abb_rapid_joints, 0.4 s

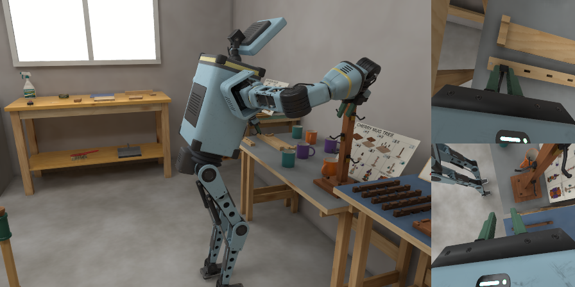R joints 135 88 -98 94 120 -105 -76, 365 -490 427, 0 45 -89, 100 0 0, 32. L joints 62 65 -70 56 96 -35 -18, 519 626 55, 47 0 -88, 0 -100 0, 17. Torso joints 474. Base. Camera -544 -1580 706, 29 91 -29, 95 -31 0
T_ROB_R: MoveAbsJ [134.9,88.4,-97.8,94.0,119.8,-104.8,-76.0], vmax, fine, tool0;
T_ROB_R: g_MoveTo 32.2;
T_ROB_L: MoveAbsJ [62.3,65.1,-70.0,56.0,96.4,-35.0,-17.7], vmax, fine, tool0;
T_ROB_L: g_MoveTo 17.2;
Set_torso [473.8];
Set_base [0.0,0.0,0.0];

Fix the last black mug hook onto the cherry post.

T_ROB_R: MoveAbsJ [134.7,88.4,-98.0,94.0,119.8,-104.7,-76.1], vmax, fine, tool0;
T_ROB_L: MoveAbsJ [65.3,71.0,-70.4,66.2,94.9,-39.0,-17.1], vmax, fine, tool0;
T_ROB_L: g_MoveTo 0.0;
Set_base [0.0,0.2,0.0];
